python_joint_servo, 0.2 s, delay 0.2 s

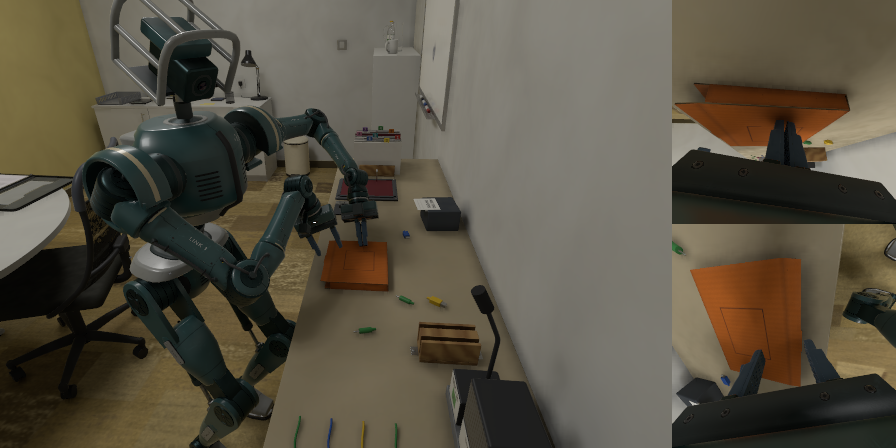R joints 51 -8 -77 103 -146 101 153, 320 159 847, 28 23 -93, -81 -46 -36, 55. L joints 35 86 -64 120 -81 30 124, 383 268 820, 35 -56 -75, 92 33 19, 3. Torso joints 348. Base. Camera 762 -697 1435, -39 79 -47, 90 43 -2
right.servo_j([0.883, -0.135, -1.343, 1.805, -2.540, 1.770, 2.665])
right.gripper.move(0.055)
left.servo_j([0.619, 1.501, -1.121, 2.103, -1.411, 0.531, 2.157])
left.gripper.move(0.003)
torso.move(0.348)
base.move(0.000, 0.000, 0.000)

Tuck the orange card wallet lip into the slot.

right.servo_j([0.874, -0.189, -1.332, 1.733, -2.597, 1.807, 2.782])
left.servo_j([0.616, 1.489, -1.127, 2.092, -1.426, 0.534, 2.164])
left.gripper.move(0.007)
